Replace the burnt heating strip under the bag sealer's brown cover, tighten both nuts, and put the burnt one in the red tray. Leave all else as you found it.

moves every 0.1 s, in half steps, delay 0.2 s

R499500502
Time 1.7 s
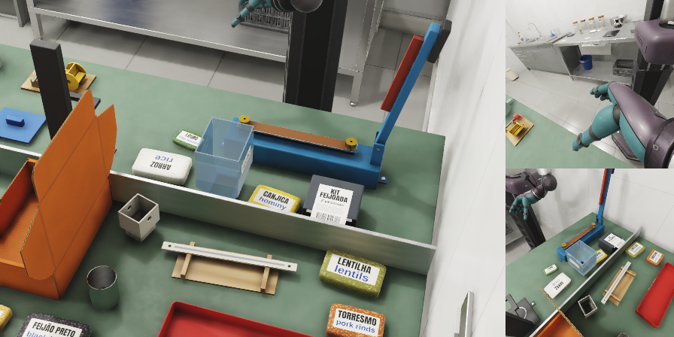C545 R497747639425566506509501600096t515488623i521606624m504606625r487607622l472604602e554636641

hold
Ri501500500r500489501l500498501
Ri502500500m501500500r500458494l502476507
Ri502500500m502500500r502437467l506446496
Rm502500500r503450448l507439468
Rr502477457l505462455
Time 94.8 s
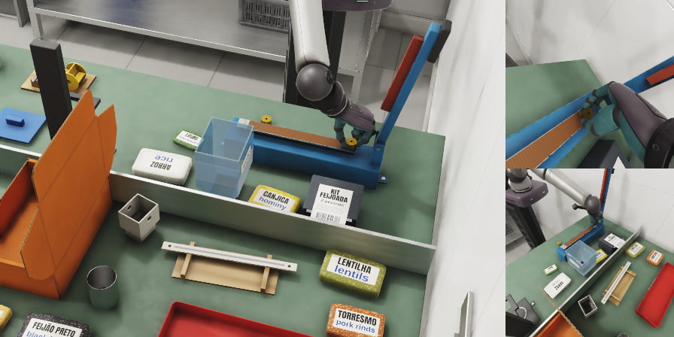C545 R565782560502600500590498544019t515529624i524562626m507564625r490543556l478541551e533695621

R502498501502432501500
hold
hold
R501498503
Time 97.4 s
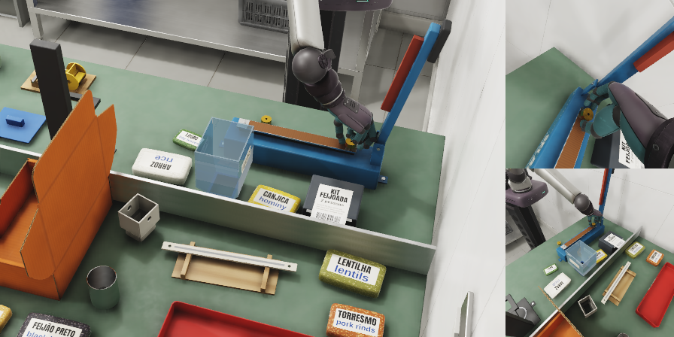C545 R566782560502600500591498459029t515524625i524569626m507568625r490541558l478541553e526675635

R497502501499640502500r500500502l500500501
R498500503499636502500r500500502l501498503
R498496503499620502500r500500502
R496496502499602502500r500500502l501499503e669464503
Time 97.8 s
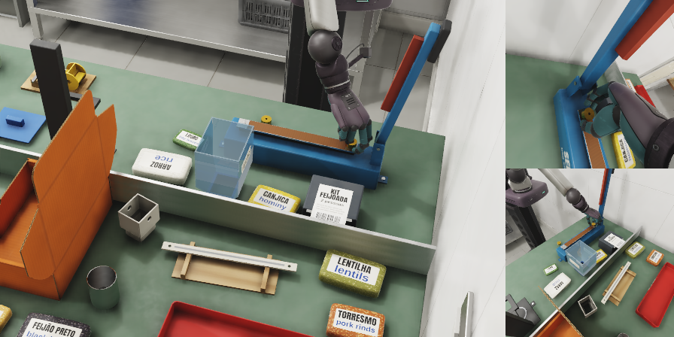C545 R566782560501600499541499409029t515525625i524569626m506569625r490541561l478540555e536664640

R497494501498586503500r500500502e666478503
R497492498498578503500r500500502e644492505
R499494497498578503500r500500502l500500502e606500504
R500496500499574502500r500500502
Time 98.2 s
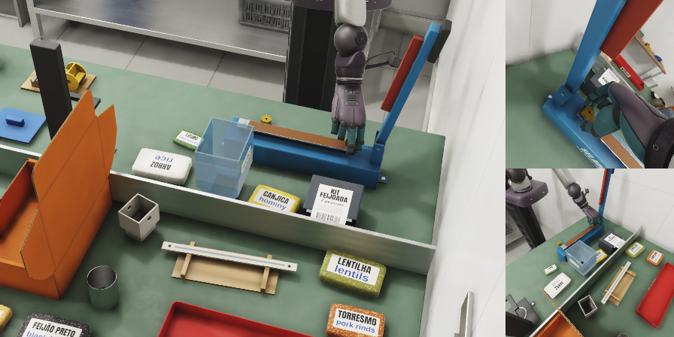C545 R566782560501600499491499400029t515525625i524569626m506569625r490541563l479539558e559660640

R502500504500554500500
R501500506502532501500r500499501
Rr500499501
hold
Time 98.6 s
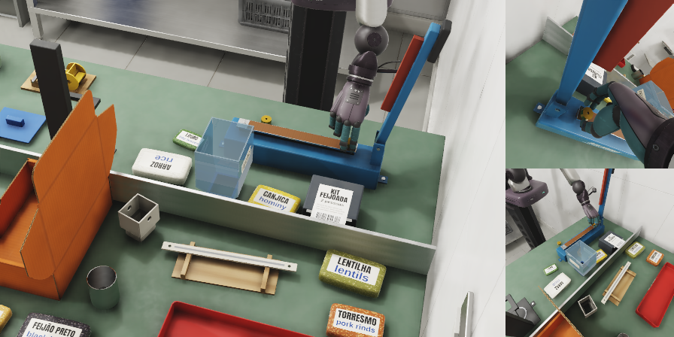C545 R566782560499600498460498408029t515525625i524569626m506569625r490541565l479539560e568660640

R499500502500502500500
hold
hold
hold
hold
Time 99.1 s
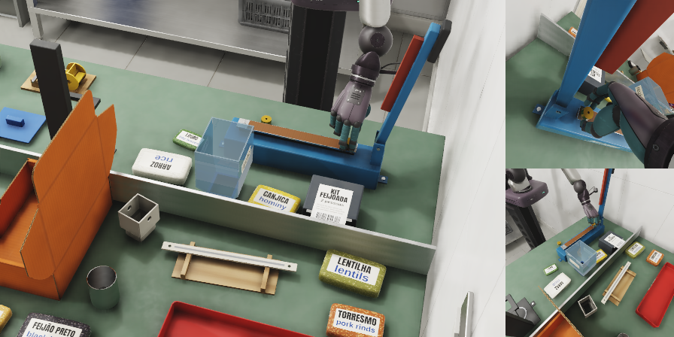C545 R566782560499600498458498409029t515525625i524569626m506569625r490540566l479539560e568660640

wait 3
R496498502t500506500i499493500m500495500
hold
Rt500506500i500493500m500495500
Rt500501499i500497499m500499499
Rt501507498i499495498m500497498r500500499l500500499
Rt501513496i499493497m500495497r500500497l501500497
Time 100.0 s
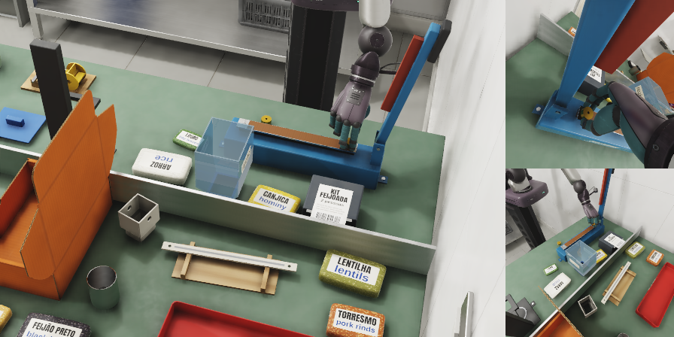C545 R566782560499600498458498409021t515528624i524564626m506565625r490540566l479539560e568660640

R499498502500494500500t501516496i499491498m500494498
R499498502500472500500t501515496i499491498r500500497l501501497
R497498501498450499500t501514496r500500497l501500497
R499500502500432500500r500500497e442494500
R498500503501426498500r500500497l500500498
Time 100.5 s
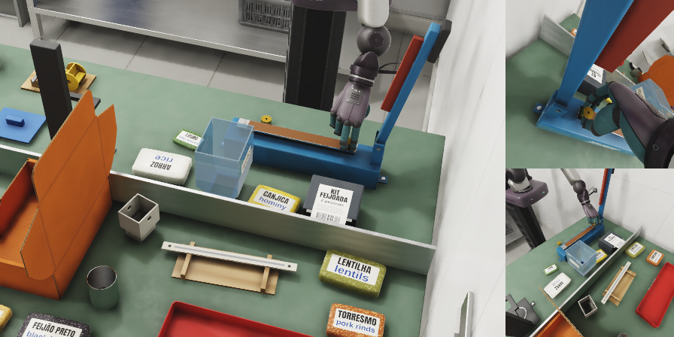C545 R566782560499600498467498406019t515529624i524563626m506564625r490540562l479539556e567660640

R498500503501424498500
R498498503501414498500r500501497l500500498
R499498502498396499500
R499498502498378499500l500501498
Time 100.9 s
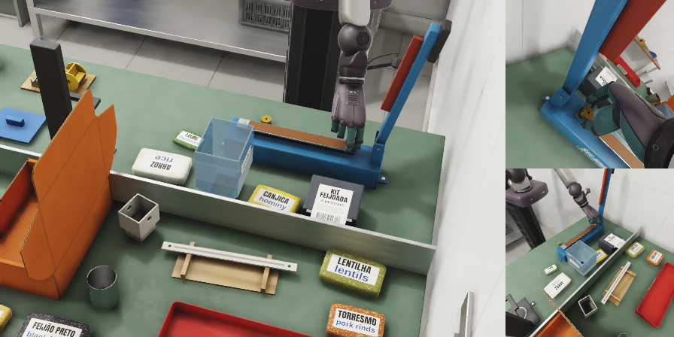C545 R565782560500600499506499400019t515529624i524563626m506564625r491540559l479539554e552660640

R499498502498366499500
R498498503498362499500r499501499
R498498503498360499500
R498498503499358497500r499501499l500501499
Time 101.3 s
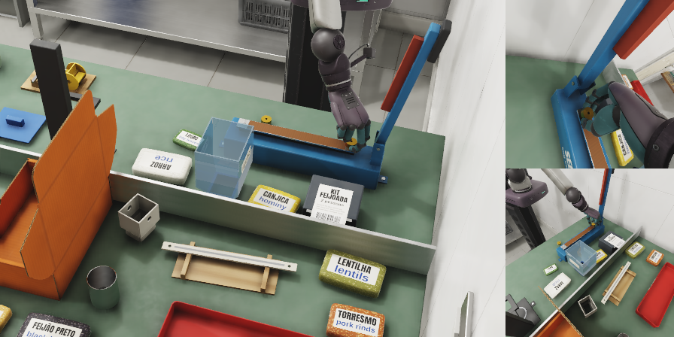C545 R566782559500600499565499424019t515529624i524562626m506563625r490541557l479540552e532667639

R498498503501358498500e488592439
R498498503501358498500
R498498503500358500500t502515496r500502499l500501500
R498498503500358500500
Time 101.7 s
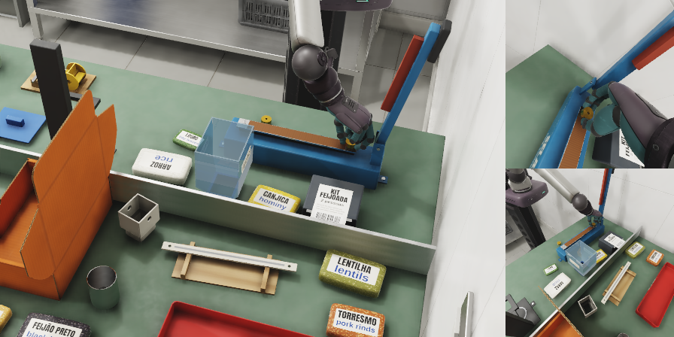C545 R566782559502600499599498487019t515529624i524563626m506564625r490542556l478541551e528680631

R501500503502358501500
R501498503502366501500
R499498504502382501500
R499498504502410501500
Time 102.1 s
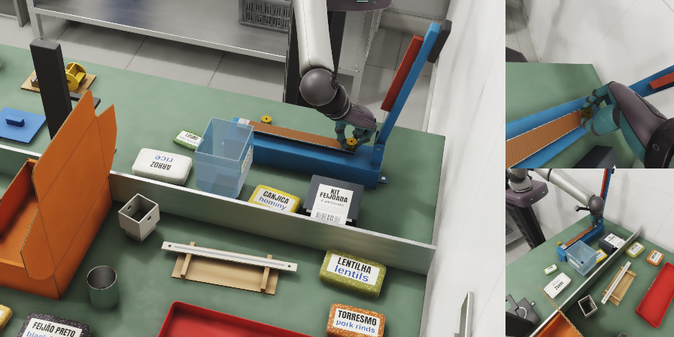C545 R565782559502600500582499557019t515529624i524563626m506564625r490543555l478542551e536695620

R499498504502444501500
hold
hold
hold
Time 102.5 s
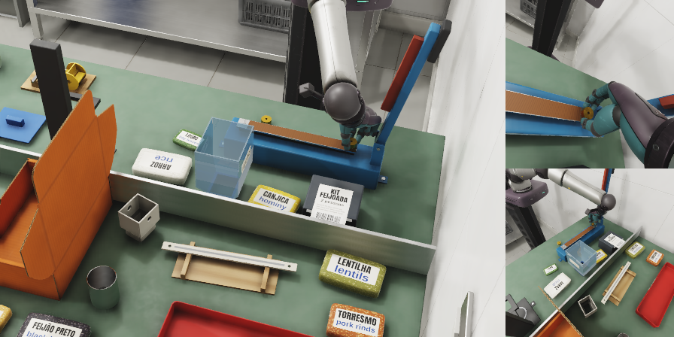C545 R565782559501600501554499584019t515529624i524563626m506564625r490543555l478542551e544703616

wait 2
Rt501508498i499496498m500498499
R499498504500508500500t500501500i500499500m500499500
R499498504500528500500t500498500i500502500m500502500
R498498503500554500500t500497500i500504500m500504500
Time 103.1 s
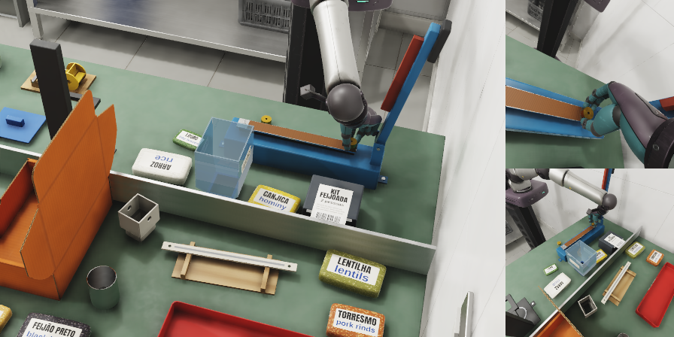C545 R565782559501600501552499585020t515529624i524563626m506564625r490543555l478542551e544703616

R498500503500586500500t500496500i500505500m500505500
R499498502499612497500m500503500
R501498503499630497500t500499500i500504500r500498502l500499502e428408557
R501496503499638497500i500502500r500499504
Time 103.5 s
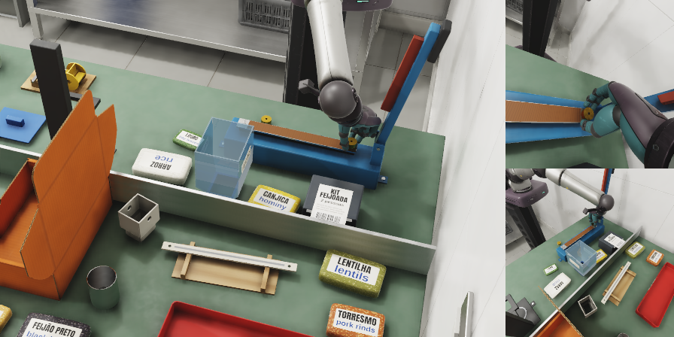C545 R565782560500600501574499567028t514525625i524567626m506568625r490543555l478542551e537697620

R501496503501642498500r500498507l501498505
R499496502501642498500l501499503
R498498503500642500500r500499505
R498498503500642500500i499499500r500500502l500500502
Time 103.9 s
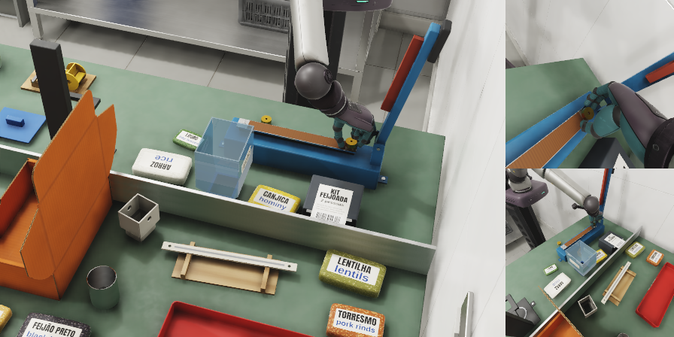C545 R566782559502600500600498504030t514524625i524570626m506568625r490541561l478540555e528682630

R497498505500642500500m500501501r500500502
R497498501499642502500
R497502501500642500500l500500502
R498500503499638502500r500500501
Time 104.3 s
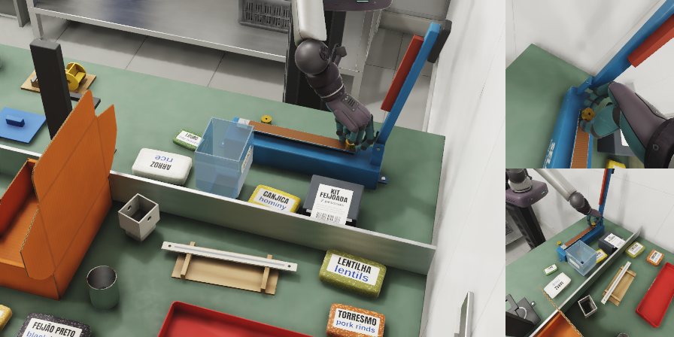C545 R566782560502600499577498436030t514524625i523569626m506568625r490541564l478540557e530669638

R497498505499622502500
R498496503499600502500e655464503
R499496502498584503500l501499501e658478502
R498496499498576503500e658492505
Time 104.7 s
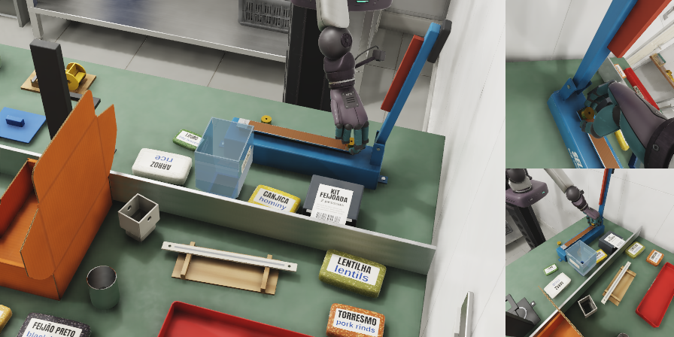C545 R566783560501600499518499402030t514524625i523569626m506569626r490541566l478540559e548661640

R500496500499574502500
R500494500499572502500
R502496501500556500500
hold
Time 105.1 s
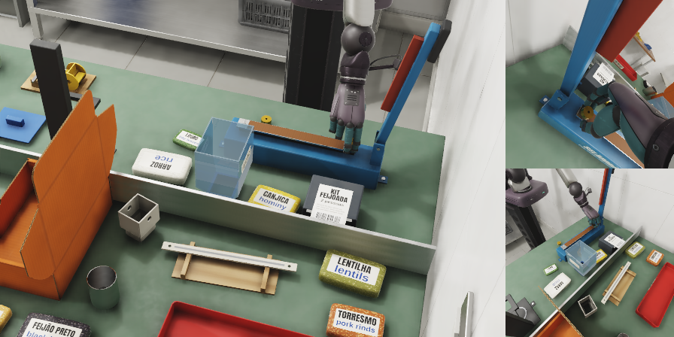C545 R565782559500600498477498403030t514524625i523569626m506569626r490541566l479539560e567660641

hold
hold
hold
hold
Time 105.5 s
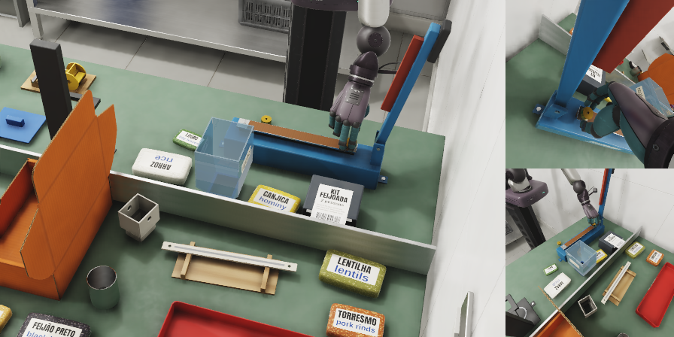C545 R565782560500600498459498409030t514524625i523569626m506569626r490541566l479539560e569660640

Rt501505500i500495500m500495500
Rt501506500i500493500m500494500
Rt500506500i500493500m500494500
Rt500501499i500498499m500498499
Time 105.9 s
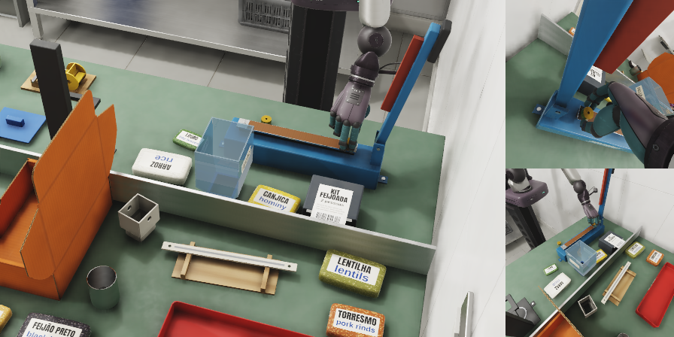C545 R566782560500600498458498409023t515527625i523565626m506566626r490541566l479539560e569660640

Rt500506498i500496498m500497498l500500499
Rt501512497i499494498m500494497r500500497l500500498
Rt501516496i499492498m500493497l501500497
R498498503499480502500t501515496r500500497
R499496502499456502500m500493497r500500497l501501497e489496502
R498498503500438500500e450494500
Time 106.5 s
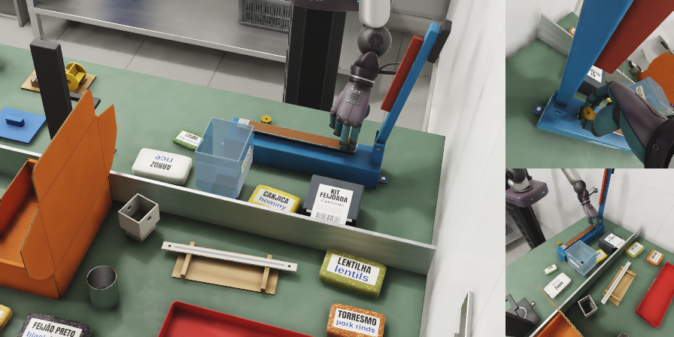C545 R566782560500600498459498409020t515529624i524564626m506564625r490541563l479539557e569660640

R498498503501430498500r500500497l500500498
R498498503501428498500t501513496i499494498m499494498r500500497l500500498
R498498503500424500500t501510497i499495498m500495498l500500498
R498498503500408500500i499494498r500501497l500501498
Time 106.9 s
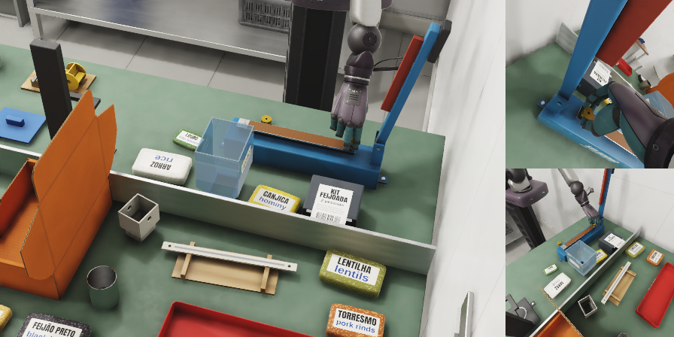C545 R566782559500600498487498401020t515529624i524563626m507564625r490540560l479540554e559660640

R499496502498390499500t501512497i499493498m500494498
R498496503498372499500t501513496m500493497l500501499
R498496503498364499500t501514496i499492498r499501499l500501499
R498496503498360499500t500510498i499495499m500495499
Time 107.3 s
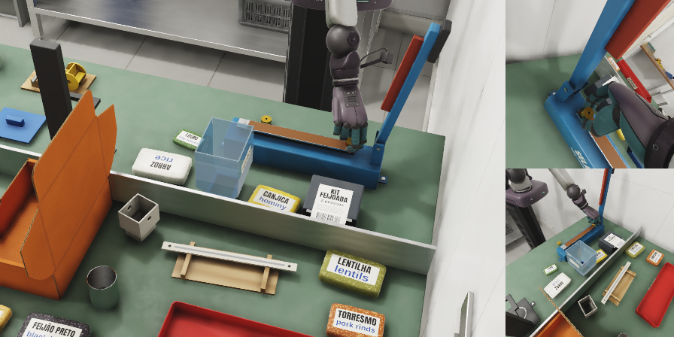C545 R566782559500600499534499406020t515529624i524563625m506564625r490541557l479541552e538664640

R498498503498360499500t501511497r500501499
R498498503501360498500t501513497i499495499r500501499
R496498502501360498500t501516496i499494498m499494498e500596435
R498498503503358499500
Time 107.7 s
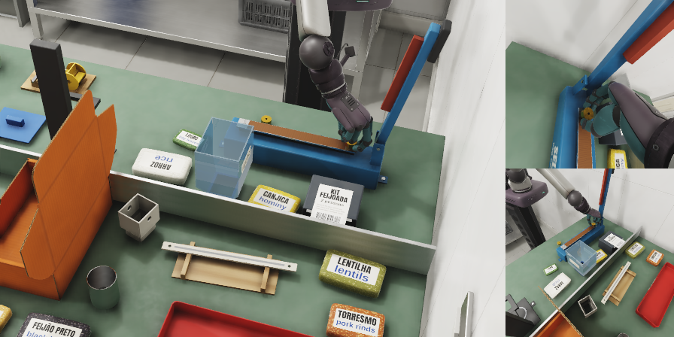C545 R566782559501600499588498453020t515528624i524563625m507563626r490542556l478541551e527675635

R498498503500358500500i499493498m500494497
R498498503502358501500
R499498502502362501500
R501498503502374501500
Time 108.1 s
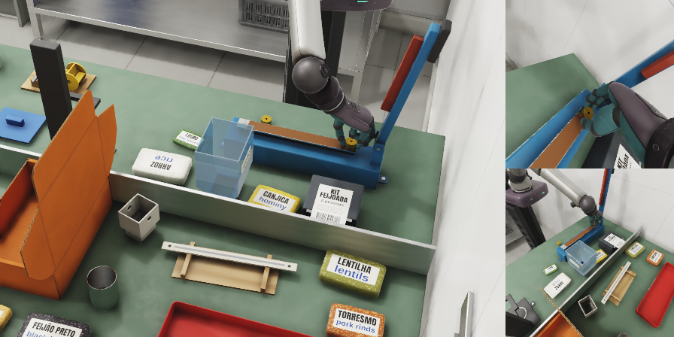C545 R565782559502600500597498524020t516529624i524563626m506564626r490543556l478542551e531689624

R501498503502394501500
R499498504502426501500
Rt499511497i498493498
R499498504t499509497i499494498m500495498r500501500
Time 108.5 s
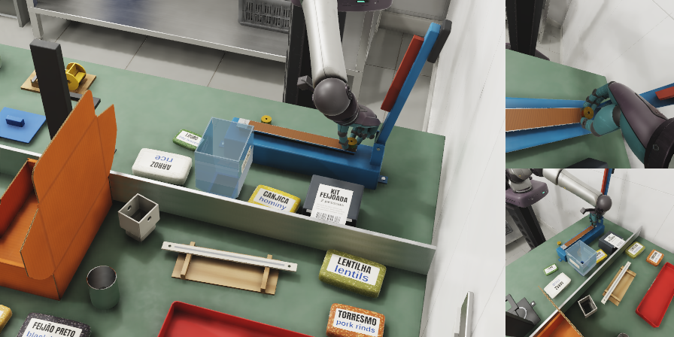C545 R565782559501600501563499577019t516529624i524563626m506564625r490543556l478542551e542702617

hold
Rt500510497
Ri499496499
Rt501509498i499497499m500496499
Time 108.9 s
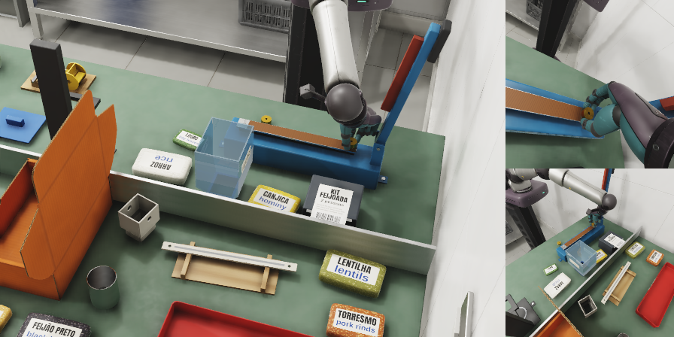C545 R565782559501600501553499585020t515528624i524563625m507564625r490543556l478542551e544703616

Rt500503500i500499500m500499500
R501498503500506500500t500499500i500501500m500501500
R501498503500524500500t500497500i500503500m500503500
R499498502500550500500t500496500i500504500m500504500
R498498503498582499500
R499498502498610499500t500499500i500503500r500498502l500499501
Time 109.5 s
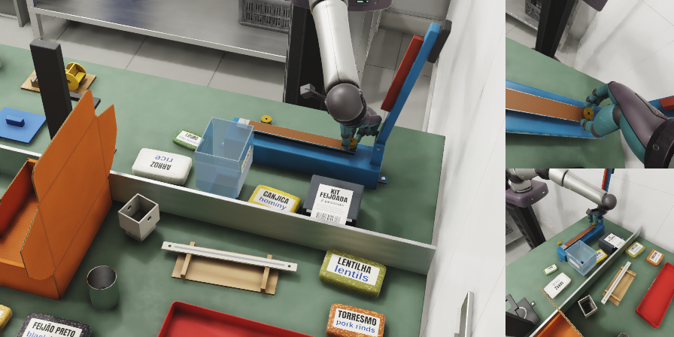C545 R566782559501600501558499582025t515526624i524565625m507566625r490543556l478542551e542702617

R499498504498628499500r500498504l500499503
R501496503501636498500r500498507l500499503
R499496504499640497500l501499505e450396570
R498496503499642497500r500500502
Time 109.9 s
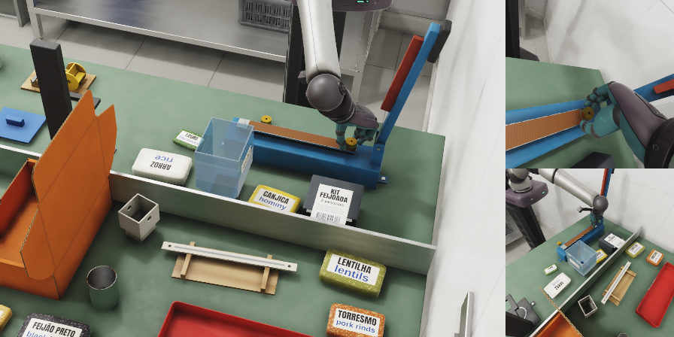C545 R566782559501600500591499541030t515524624i524569625m507569626r490541559l478540553e531690624

R498498503500642500500r500500502l500500503
R498498503500642500500r500500502l500500502
R498498503500642500500
R498498503499642502500r500500502
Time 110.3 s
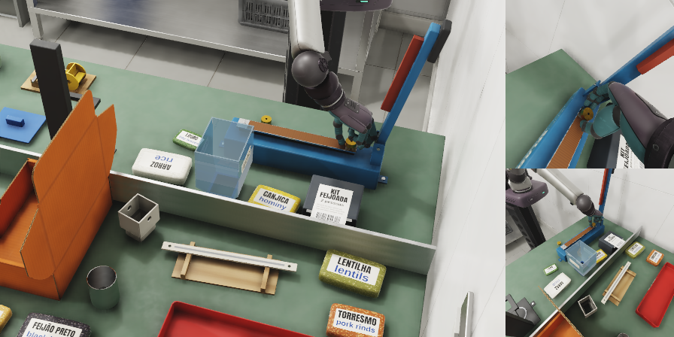C545 R566782559502600500595498469030t515524624i524569625m507569626r490541563l478540557e528675634

R498500503499642502500l501500501
R497500505499638502500
R497500505499620502500
R498498503499598502500e648466503
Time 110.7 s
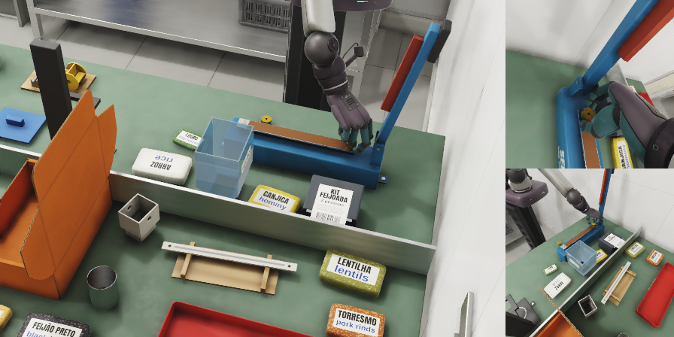C545 R566782559501600499550499413030t515524624i524569625m507569626r490541566l479540559e537664640

R497496501499580502500
R498496499499572502500e658492505
R500494500498566503500e641500506
R501494498496566502500
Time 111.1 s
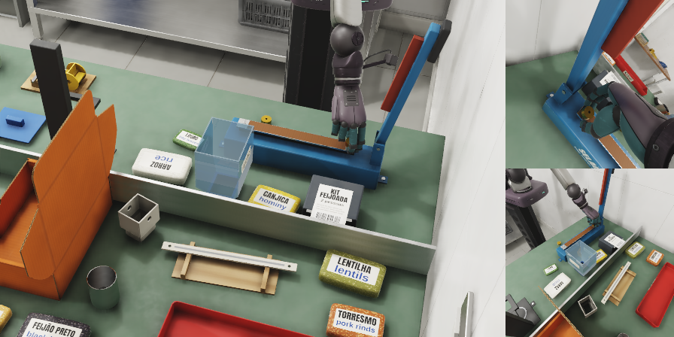C545 R565782560501600499499499400030t515524624i524569625m507569626r490541566l479540559e559660640

R502496501499560502500
R501500503500546500500
R499500504
hold
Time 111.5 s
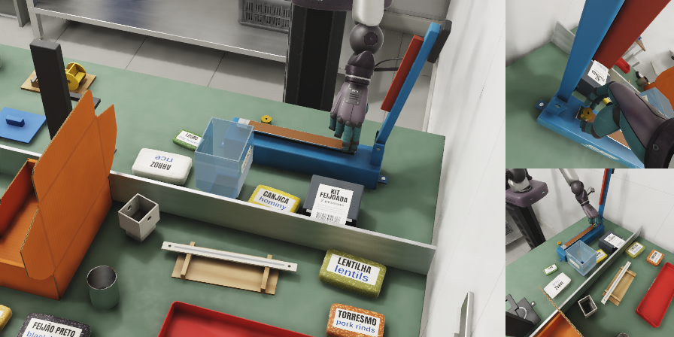C545 R565782559499600498466498406030t515524624i524569625m507569626r490541566l479540559e570660641

hold
hold
hold
Rt500505500i500495500m500494500
